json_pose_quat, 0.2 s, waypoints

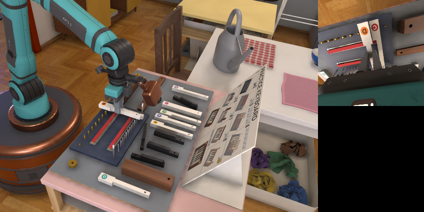R 711 -96 76, 0 0 -100, -13 99 0, 11. Camera 1153 -713 731, -32 70 -64, 88 47 8
{"arm": {"position": [0.711, -0.096, 0.076], "rotation": [0.001, 0.063, -0.998, 0.000], "gripper": 0.011}}

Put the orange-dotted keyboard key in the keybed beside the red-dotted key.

{"arm": {"position": [0.711, -0.096, 0.070], "rotation": [0.000, 0.063, -0.998, 0.000], "gripper": 0.000}}
